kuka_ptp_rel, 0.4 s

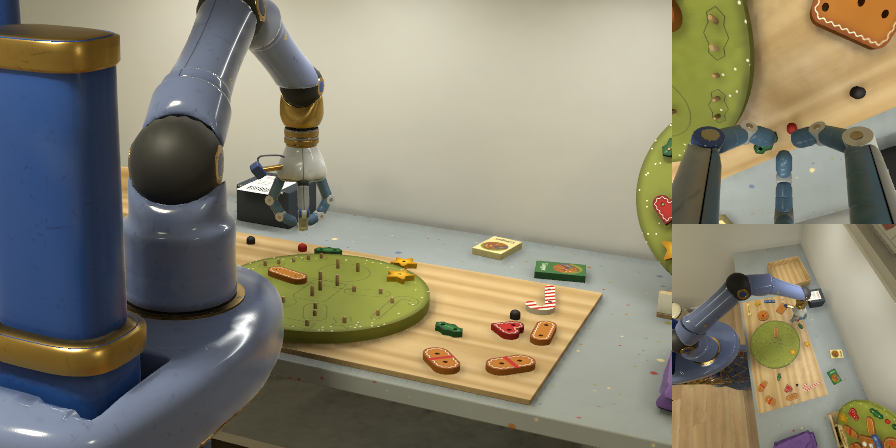R joints -20 59 -13 67 13 57 -26, 635 128 58, -1 -1 -100, 85 52 -2, 20, tips 0 -19 131, 15 9 131, -15 9 131. Torso joints 540. Base. Camera -1008 -715 650, 86 41 -30, 43 -90 2

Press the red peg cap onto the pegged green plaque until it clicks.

PTP_REL {A1 0.66, A2 4.12, A3 0.25, A4 -5.61, A5 0.25, A6 1.65, A7 1.44}
GRIP(22.4)
SET_thumb({thumb_x 0.0, thumb_y -1.5, thumb_z 1.5})
SET_index({index_x 4.0, index_y 2.8, index_z 3.2})
SET_middle({middle_x -5.1, middle_y 3.0, middle_z 3.2})
